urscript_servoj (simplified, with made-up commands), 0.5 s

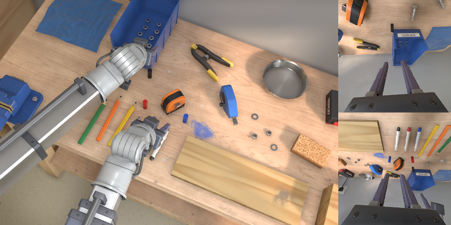R joints 0 5 19 -6 -50 9, 630 -184 195, 65 -7 -76, 11 99 0, 31. L joints -21 112 152 -24 -49 34, 840 -61 210, 72 5 -69, -7 100 0, 37. Torso joints 766. Camera 216 -317 1162, 42 11 -90, 36 -93 5
right: servoj([-0.0075, 0.005, 0.019, -0.0988, -0.8650, 0.1494])
right: rq_move(155)
left: servoj([-0.3733, 0.112, 0.152, -0.4183, -0.8630, 0.6019])
left: rq_move(138)
set_torso([0.766])

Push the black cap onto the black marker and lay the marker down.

set_torso([0.709])
